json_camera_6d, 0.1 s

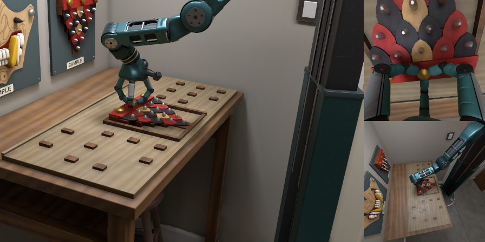R -161 -52 1509, -8 92 39, -87 13 -47, 21, tips 0 -20 136, 16 9 135, -16 9 136. Base. Camera 601, 7 -92 -39
{"arm": {"position": [-0.161, -0.052, 1.509], "rotation": [0.479, 0.381, -0.791, -0.874, 0.126, -0.468], "gripper": 0.021, "thumb": [0.000, -0.020, 0.136], "index": [0.016, 0.009, 0.135], "middle": [-0.016, 0.009, 0.136]}, "base": [0.000, 0.000, 0.000]}

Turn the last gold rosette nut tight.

{"arm": {"position": [-0.160, -0.053, 1.509], "rotation": [0.018, 0.397, -0.918, -0.997, -0.059, -0.045], "gripper": 0.006, "thumb": [0.000, -0.011, 0.130], "index": [0.005, 0.003, 0.128], "middle": [-0.004, 0.002, 0.127]}, "base": [0.000, 0.000, 0.000]}
